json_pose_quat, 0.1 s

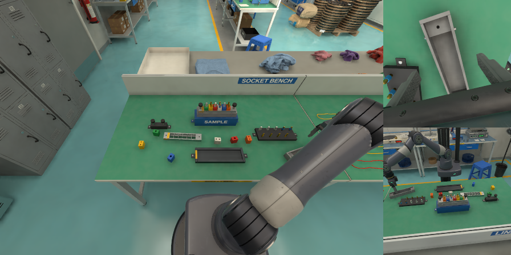R 410 -496 87, 0 0 -100, -94 -33 0, 100. Base. Head 0 52. Camera 16 152 713, 62 0 -78, 0 -100 0
{"arm": {"position": [0.410, -0.496, 0.087], "rotation": [0.001, -0.816, 0.578, 0.003], "gripper": 0.100}, "base": [0.000, 0.000, 0.000], "head": [0.001, 0.900]}

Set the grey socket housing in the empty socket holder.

{"arm": {"position": [0.400, -0.470, 0.060], "rotation": [0.001, -0.813, 0.582, 0.003]}}
